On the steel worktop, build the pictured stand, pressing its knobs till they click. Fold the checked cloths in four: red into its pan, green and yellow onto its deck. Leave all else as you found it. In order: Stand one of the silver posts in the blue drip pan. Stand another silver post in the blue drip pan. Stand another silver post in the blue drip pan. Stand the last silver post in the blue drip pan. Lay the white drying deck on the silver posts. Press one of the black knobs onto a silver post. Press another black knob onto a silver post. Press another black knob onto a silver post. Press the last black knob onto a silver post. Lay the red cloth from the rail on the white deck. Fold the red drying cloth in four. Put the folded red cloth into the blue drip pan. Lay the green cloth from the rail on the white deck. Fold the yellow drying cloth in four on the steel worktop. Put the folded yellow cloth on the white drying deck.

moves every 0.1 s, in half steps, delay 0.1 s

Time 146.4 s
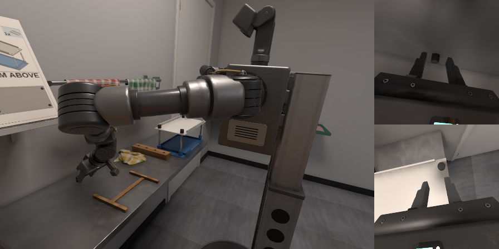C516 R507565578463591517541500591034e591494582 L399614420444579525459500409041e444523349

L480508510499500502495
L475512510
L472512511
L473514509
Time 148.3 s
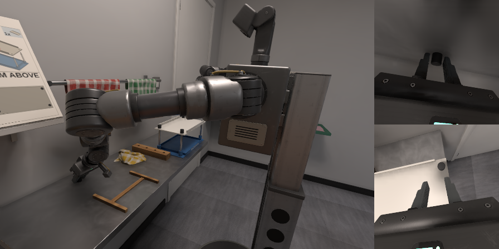C516 R507565578463591517541500591034e591494582 L390618423444579525459500409027e443527356

L500500500500500500497
hold
L500498500500500500497
hold
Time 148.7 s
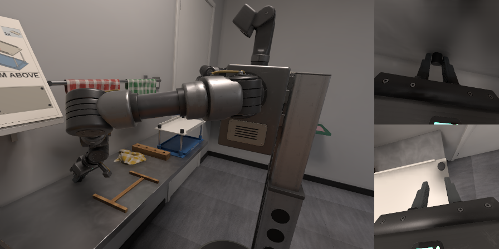C516 R507565578463591517541500591034e591494582 L390618423444579525459500409022e443527356

L500498500500500500497
L501500498
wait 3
L500500500500500500492
hold
hold
L509494500
L517484497
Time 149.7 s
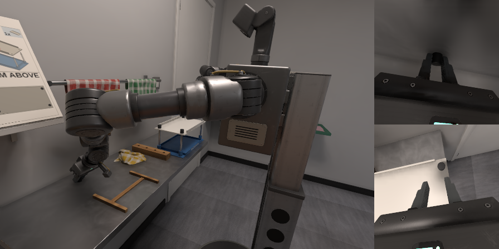C516 R507565578463591517541500591034e591494582 L390618423444579525459500409021e443527355

L531472495
L543460494e501472476
L556454504500504500500e499464484
L561448520500508500500
